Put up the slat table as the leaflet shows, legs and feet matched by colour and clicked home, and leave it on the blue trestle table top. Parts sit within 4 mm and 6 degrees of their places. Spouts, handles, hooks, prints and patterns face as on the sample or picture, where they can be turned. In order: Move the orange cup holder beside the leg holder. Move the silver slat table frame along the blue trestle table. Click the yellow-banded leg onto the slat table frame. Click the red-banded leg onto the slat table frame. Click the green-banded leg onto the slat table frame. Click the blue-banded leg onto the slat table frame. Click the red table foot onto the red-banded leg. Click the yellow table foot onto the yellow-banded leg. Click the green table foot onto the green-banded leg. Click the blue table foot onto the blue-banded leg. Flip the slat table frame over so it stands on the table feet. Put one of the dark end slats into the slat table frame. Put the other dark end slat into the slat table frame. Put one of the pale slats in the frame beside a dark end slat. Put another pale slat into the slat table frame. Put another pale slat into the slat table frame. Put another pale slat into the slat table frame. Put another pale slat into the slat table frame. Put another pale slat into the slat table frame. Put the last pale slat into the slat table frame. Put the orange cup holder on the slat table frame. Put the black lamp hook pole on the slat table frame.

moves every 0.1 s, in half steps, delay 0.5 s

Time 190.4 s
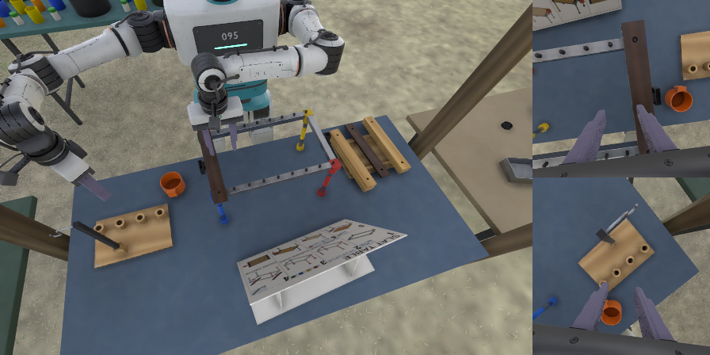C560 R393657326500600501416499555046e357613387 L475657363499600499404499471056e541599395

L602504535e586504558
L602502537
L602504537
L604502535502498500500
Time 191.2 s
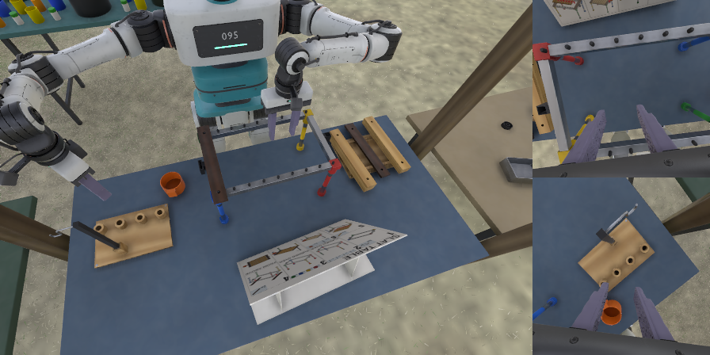C560 R393657326500600501416499555046e357613387 L520657379499600499405499469056e583603414

L602502535e532506587
L602502535502498498500e526502588
L602502535
L602502535
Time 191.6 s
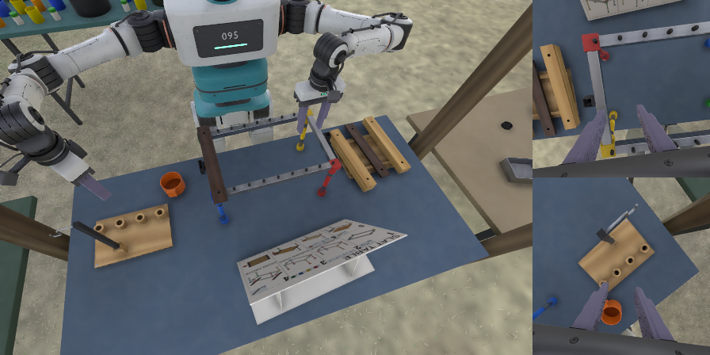C560 R393657326500600501416499555046e357613387 L543658386499600499405499468056e598606432

L601502533
L604506535500498498500
L602510535
L599520533
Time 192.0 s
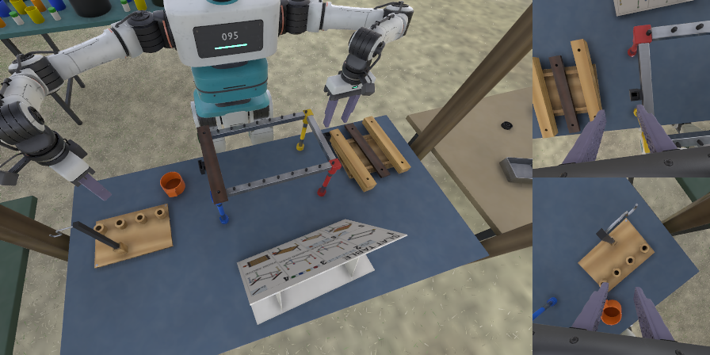C560 R393657326500600501416499555046e357613387 L565659394499600499406499467056e606608453

L593534532
L579558527
L560578519500498498500
L533594511
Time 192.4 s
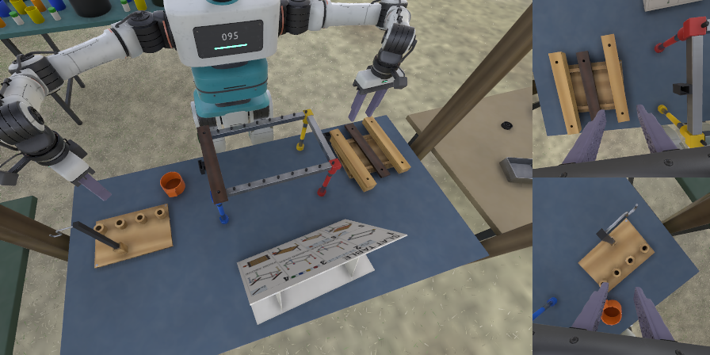C560 R393657326500600501416499555046e357613387 L588660401499600499406499466056e608611470

L512602503
L502600500
L500592500500498500500
L500572500
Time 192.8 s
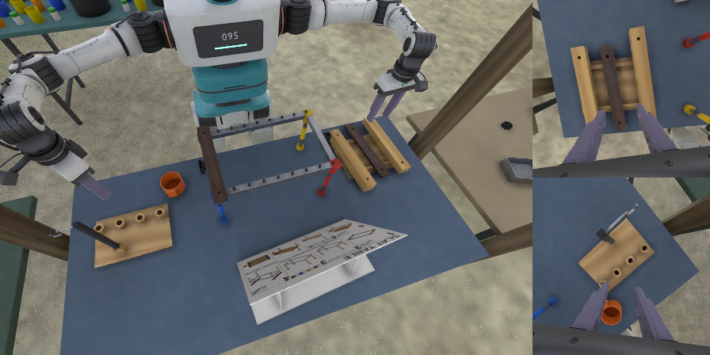C560 R393656326500600501416499555046e357613387 L607670407499600499406499466056e607613481

L498548500
L498522500
L500506500
hold
